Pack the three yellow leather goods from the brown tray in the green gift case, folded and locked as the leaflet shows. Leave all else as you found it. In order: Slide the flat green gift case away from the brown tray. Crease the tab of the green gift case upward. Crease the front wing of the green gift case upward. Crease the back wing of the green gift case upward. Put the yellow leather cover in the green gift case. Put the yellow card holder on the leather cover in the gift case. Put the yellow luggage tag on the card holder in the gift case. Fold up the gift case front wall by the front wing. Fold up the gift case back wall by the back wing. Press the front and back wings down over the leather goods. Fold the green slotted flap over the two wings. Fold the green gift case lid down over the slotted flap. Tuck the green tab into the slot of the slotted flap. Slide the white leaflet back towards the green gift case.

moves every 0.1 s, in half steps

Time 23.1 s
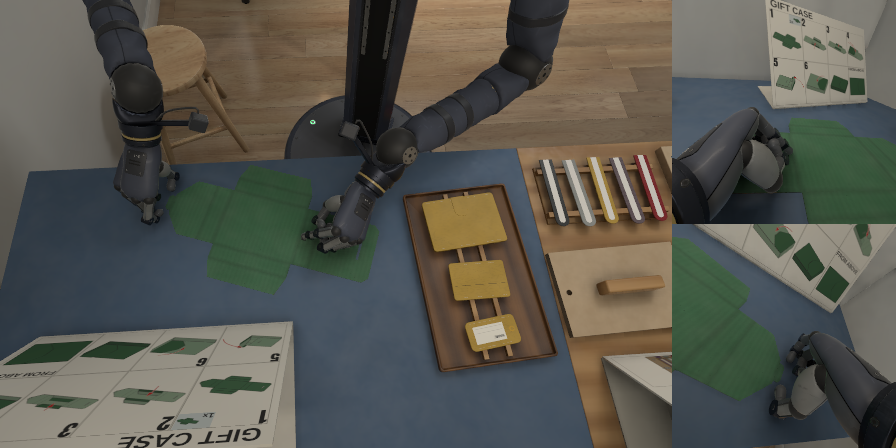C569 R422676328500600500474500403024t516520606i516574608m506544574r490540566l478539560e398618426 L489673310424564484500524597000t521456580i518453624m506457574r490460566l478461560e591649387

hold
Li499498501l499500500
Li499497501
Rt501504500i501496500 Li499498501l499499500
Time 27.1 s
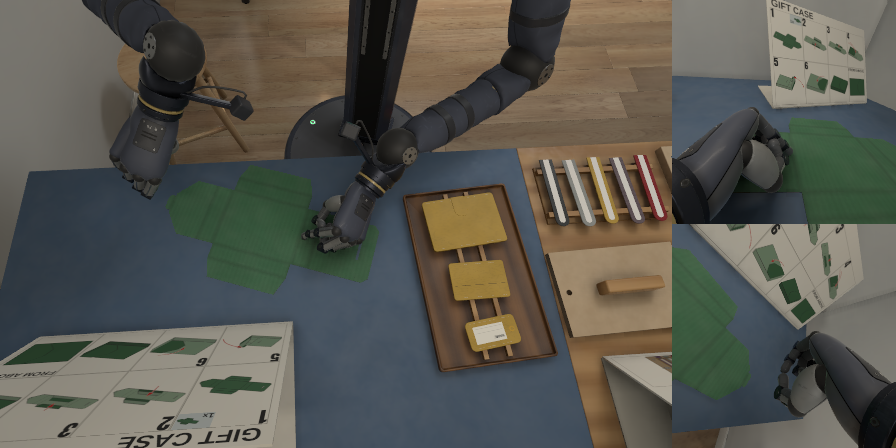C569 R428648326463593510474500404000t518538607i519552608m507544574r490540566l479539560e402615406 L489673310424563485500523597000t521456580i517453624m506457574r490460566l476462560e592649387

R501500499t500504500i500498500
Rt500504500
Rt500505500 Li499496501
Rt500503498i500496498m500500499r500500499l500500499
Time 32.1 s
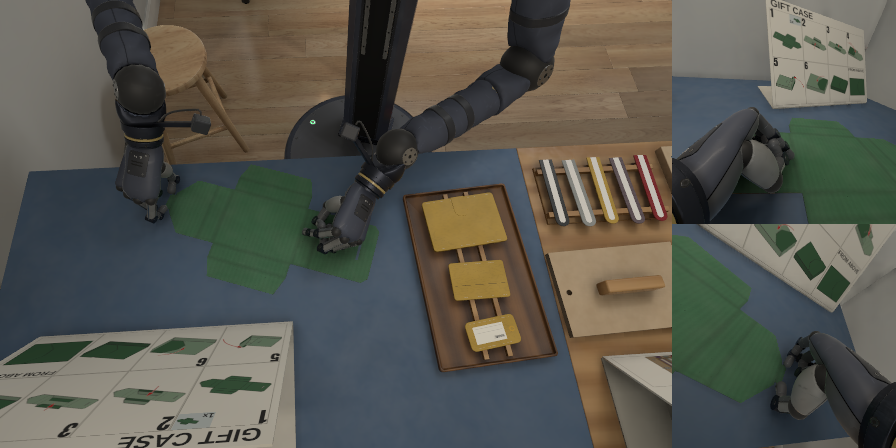C569 R422676328499600500474500404014t516525607i518564608m507544565r490541558l479540553e399619426 L489673310424563484500524597000t521456580i519462620m506457574r490460566l476462560e592649387

R501484499500500503500t500502498i501493497m500501498r499501499 Li498489505
R501486499t500501498i501494497l500501499 Li498490504
R501488499503500503500t500500498r499501499 Li498491503
Rt500499499i501495498m500500501r500501500l500500501 Li498492502
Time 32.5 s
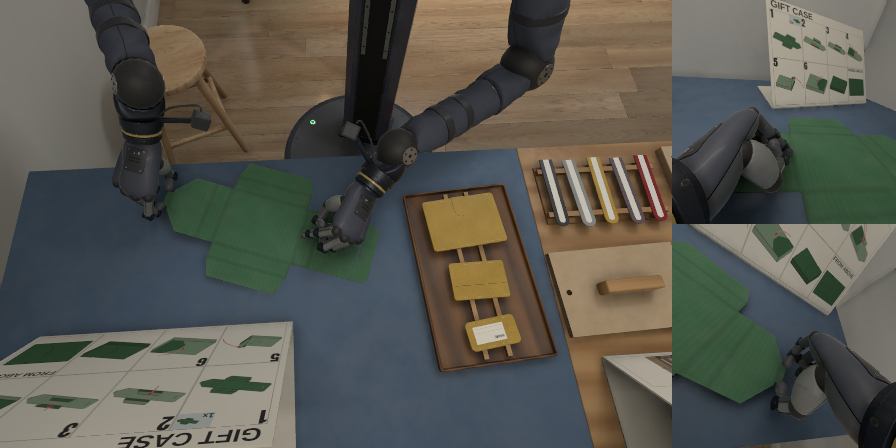C569 R422672327497600501474500404015t516524607i518564608m507545563r490542556l478542551e398618425 L489673310424563485500524597000t521456580i518455624m506457574r490460566l476462560e592649387

Rm500499503r500500502 Li498492502
R500500500i501496499l501499502 Li498493502
Rt500501499m500500503
R501498499499500501500t500502499r500500501 Li498493502
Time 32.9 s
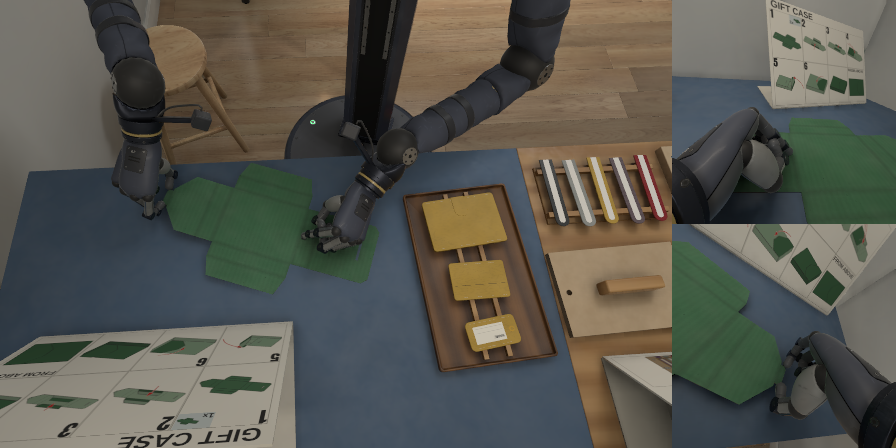C569 R422672328497600501473500404015t517523607i518562608m507544566r490542558l478541553e398618425 L489673310424563485500524597000t521456580i517453624m506457574r490460566l476462560e592649387

R503488497500500506500m499500500e497492492 Li498493502
R506474497503500511500t500504499i501494498m500500498r500500499l500500499 Li498493502l499499500
R508468497505498513500t500504498r500501498 Li498493502
R508470497505498513500t500505498i501493497m500501498l500501498
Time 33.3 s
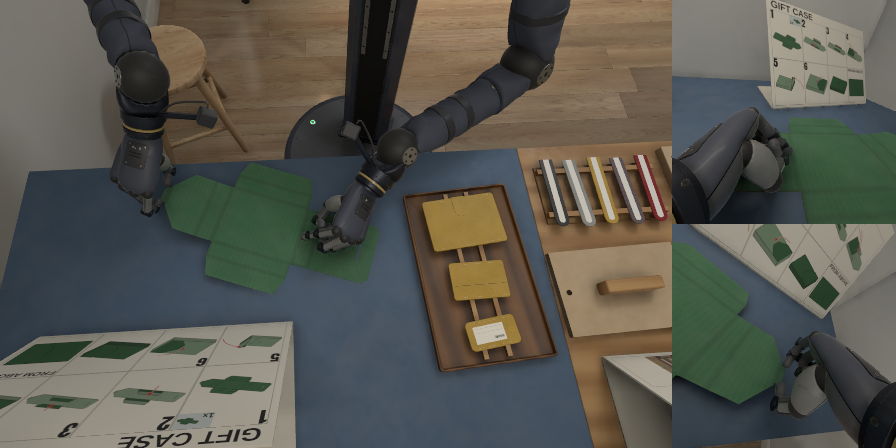C569 R423667327490599502474500403014t517524607i518563609m507544565r490542558l478541553e398617422 L489672310423562484500524597000t521456580i517452625m506457574r490460566l475462560e592649387

R507470495503500514500i501492496r500501498
R507468495503500514500m500500499
R508468497505500513500m500500499
R510468495505500513500t500502497i501493496 Ll500501500
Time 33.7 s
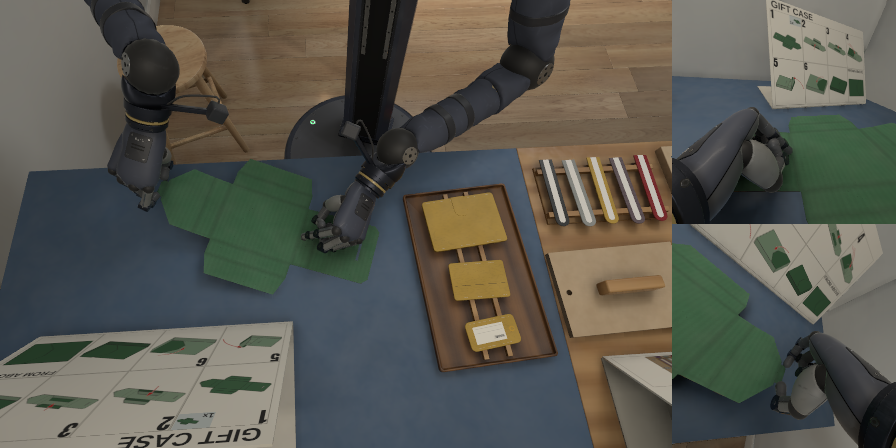C569 R424660327480598505474500403014t517525608i517564609m506545563r490543556l478542551e399616418 L489672310423562484500524597000t521456580i517452625m506457574r490460566l475461560e592649387

R511468494503500514500
R514466494505500515500
R517464494505502515500
R520464493505502515500
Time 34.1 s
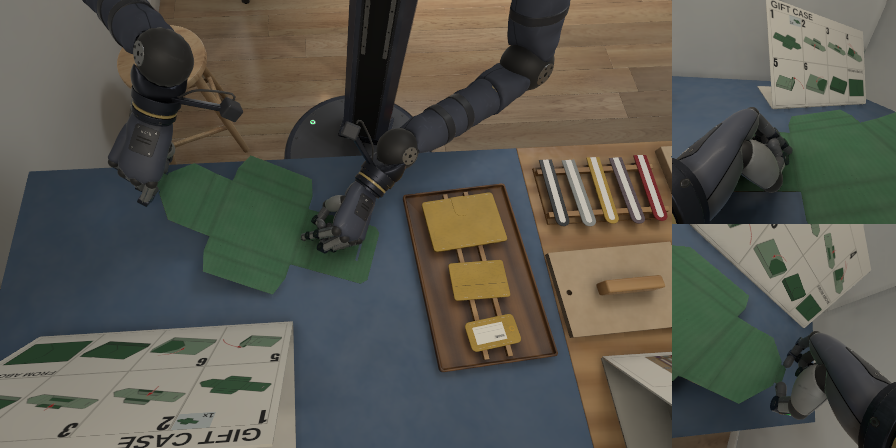C569 R427652326469595508474499404015t516524607i518563608m506545563r490543556l478542551e401616411 L489672310423562484500524597000t521456580i517451625m506457574r490460566l475462560e592649387

R517464494505500515500
R517464494505500515500 Li499495501
R520466493503500514500
R521466492503500514500 Li499496501
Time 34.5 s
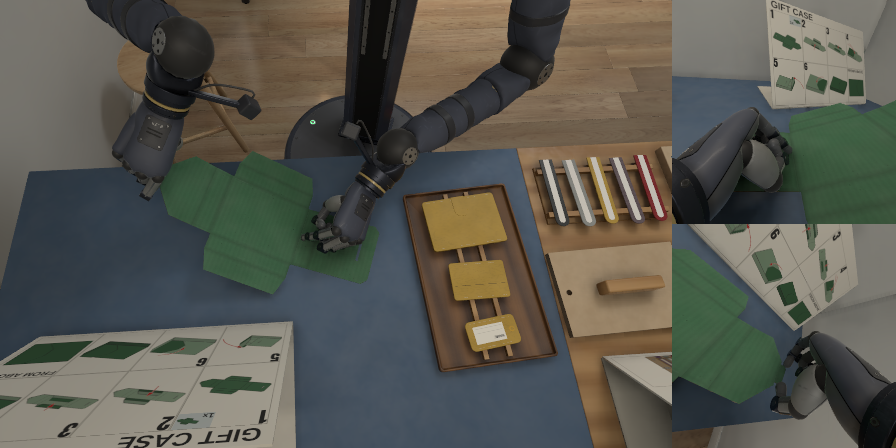C569 R430644325458590511474499403015t516524607i518563608m506545563r490543556l478542551e404616403 L489672310423562484500524597000t521456580i517451625m506457574r490460566l475462560e592649387

R522468493506500514500 Li498491502
R524468492505500513500 Li499497501
R525470490503500514500 Li498491502
R520476493503500511500 Li499498500
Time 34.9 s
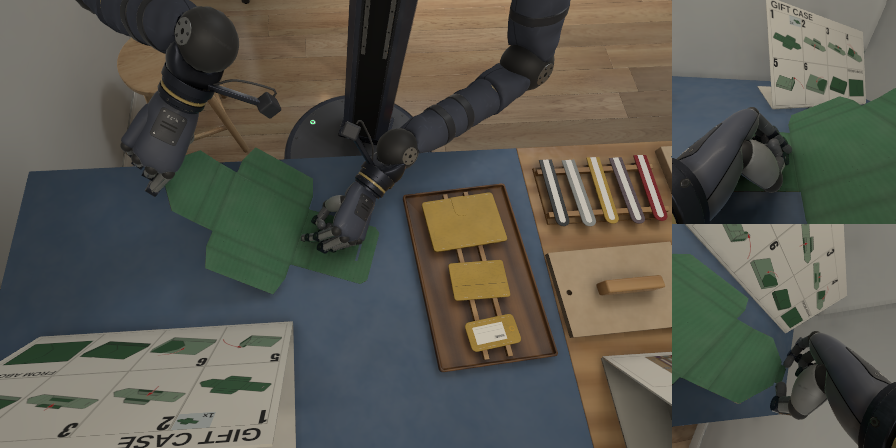C569 R435636324449585513474499403015t516524607i518563608m506545563r490543556l478542551e408614394 L489672310423562484500524597000t521456580i517450625m506457574r490460566l475462560e592649387

R499502499500500500500e496494499 Li499499500
R475532504498500487500 Li500501500
R465548509496500483500 Li500503500
R465550509495500482500 Li500504499l500499501
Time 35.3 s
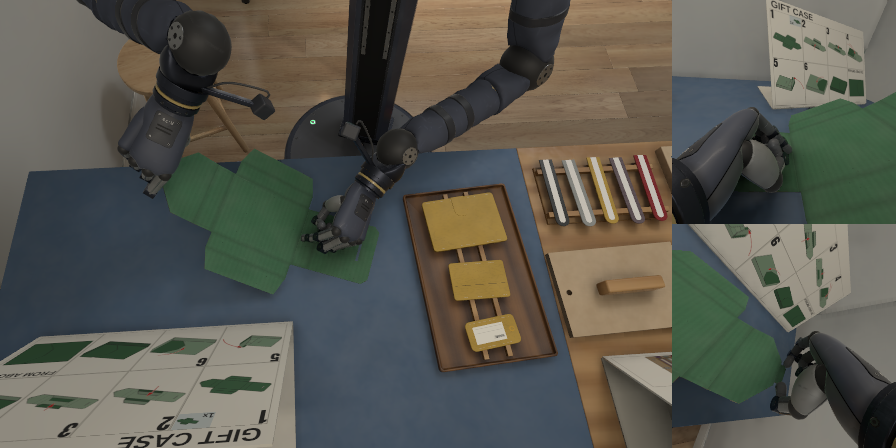C569 R432641325454588512474500403015t517524607i518563608m506545563r490543556l478542551e405615399 L489672310424562484500524597000t521456580i517451625m506457574r490460566l475462560e592649387

R471550506495500482500 Li500504498
R473552505493500480500t500503498 Li500503499
R475554507493500480500t500504498i501492497 Li500501499
R476554505493500480500t500503498i501493497 L497508503
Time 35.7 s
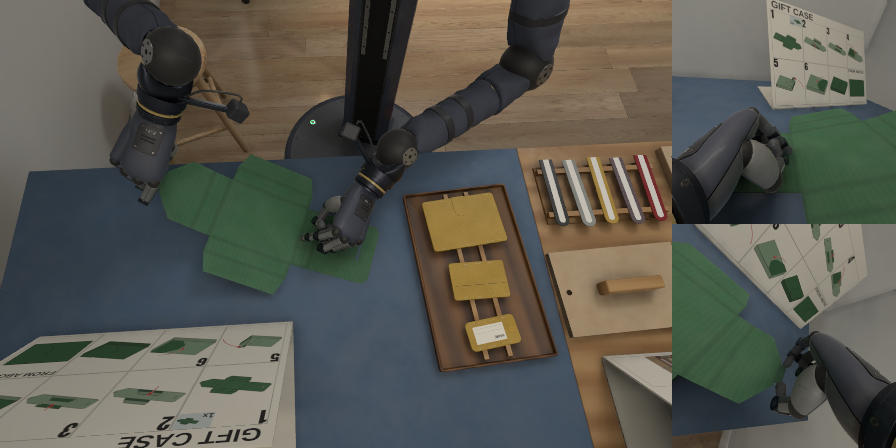C569 R426652326467594509474500403015t517525607i518563608m506545563r490543556l478542551e401616411 L489672310424562484500524597000t521456580i517452624m506457574r490460566l476462560e591649387

R480548504495500482500 L485490505494504495500i500504498
R487540502496500483500t500504498i502491496 L466470510485510489500i501508497
R490538502497500486500t500503498i502492496 L444462514475514483500i500503500l501500499
R490540502495500487500t499502498 L429470519466518477500i500499501l502500499
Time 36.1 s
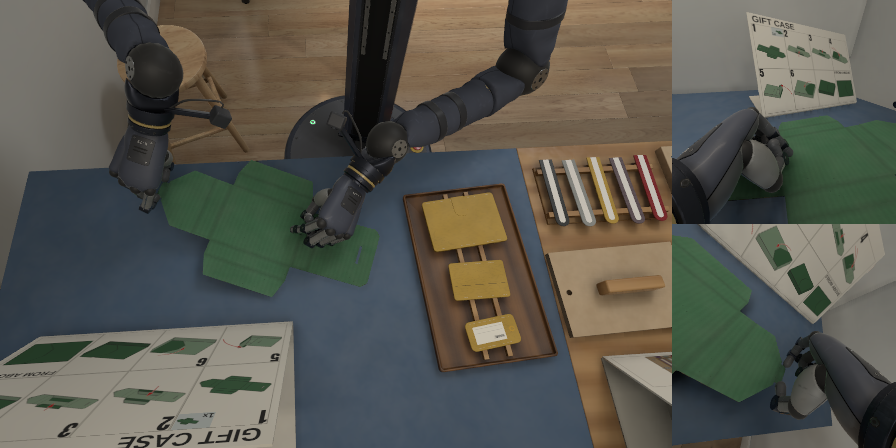C569 R423662327479598506474500403014t517525608i518564609m506545563r490543556l478542551e399617418 L482668311428567482508534594000t521456580i518457623m506457574r490460566l476461560e588649384

R492540503495500487500 L426484519466520477500i499496502e458498472
R494536503497500489500 L436498517469518480500e462498476
R497522500 L464522510481510488500l501500500
R500508500 L489540503
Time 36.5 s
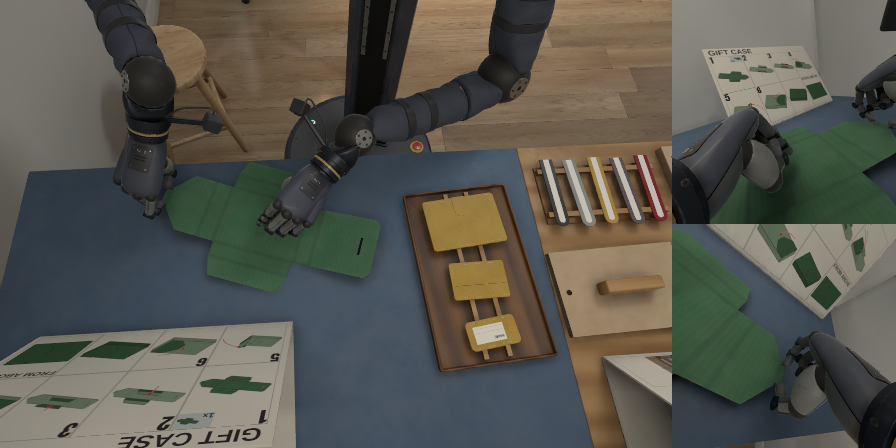C569 R422670327487599503474500403015t517524607i518563608m506545563r490543556l478542551e399618422 L469668315435572475525551583000t521456580i517453624m506457574r490460566l477461560e579649381

L501540501
Rt500503498 L501528501
L500516500
Rt500504498 L500516500
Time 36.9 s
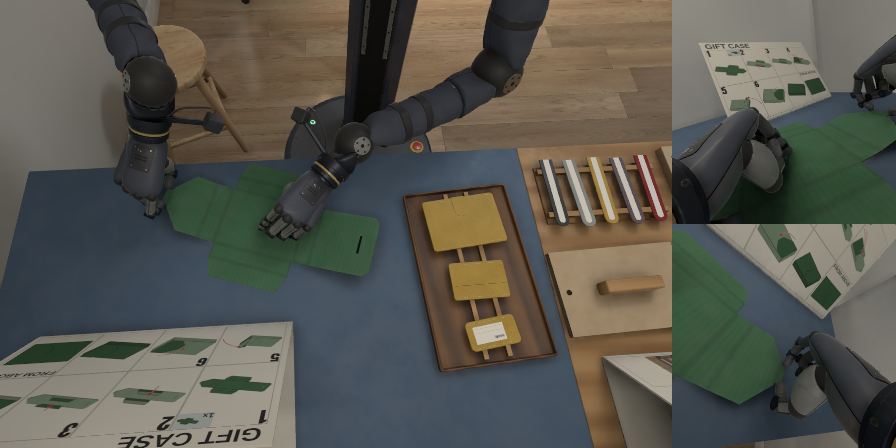C569 R423670327486599503474499403015t517525607i518563608m506545563r490543556l478542551e399618422 L469673315435571475525552582000t521456580i517452625m506457574r490460566l478461560e577650384

L501516499503500497500
hold
Ri501491495
R501498499
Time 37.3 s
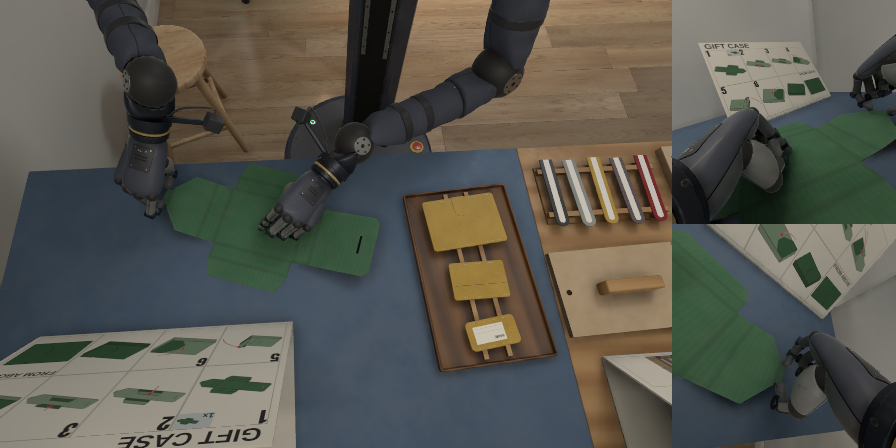C569 R423670327486599503474500403014t517525608i518564609m506545563r490543556l478542551e399618422 L469673315435571475525551582000t521456580i517451625m506457574r490460566l478461560e578650384

R506490497503500508500t500504497
R510484495505500515500i502489495
R511480494505500518500i502490495e507500471 Li500502499
R513478495505500521500t500503497i501491496e508500467
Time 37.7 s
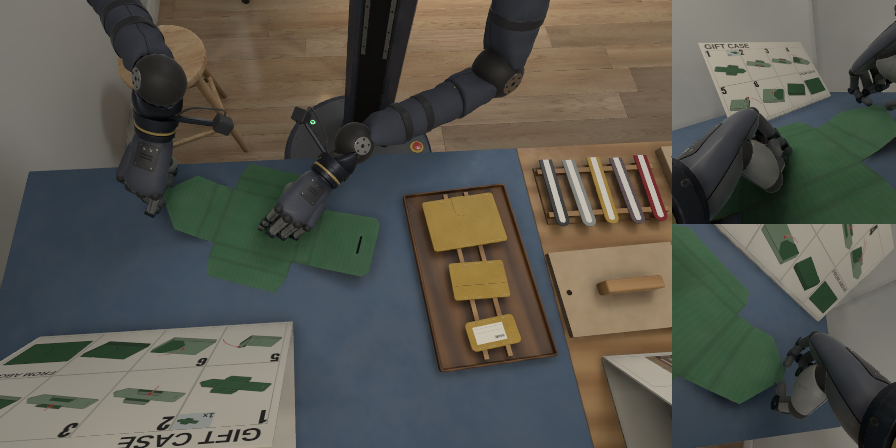C569 R424666327477597506474500403014t516525608i518564609m506545563r490543556l478542551e400619418 L469673315435571475525551582000t521456580i517451625m506457574r490460566l478461560e578650384

R514480494505500521500t500504497
R514480494505500518500t501505497i502489495 Li500501500
R514480494506500517500t501504497i502490495 Li500500501
R514482494506500517500t501505497i502489495 Li500501500
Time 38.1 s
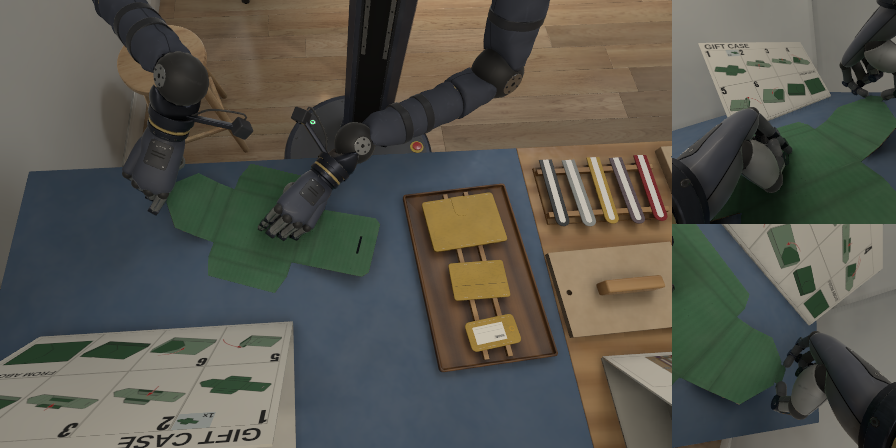C569 R426661327463592510474500403014t516525608i518564609m506545563r490543556l478542551e403620411 L469673315435571475525551582000t521456580i517451625m506457574r490460566l478461560e578650384

R517484494503500514500t501504497i502490495 Li501504499
R517484494503500514500i502489495 L500514497
R518486492505502513500t501506496i502488494
R514490494503502508500t501507496 Li500504499
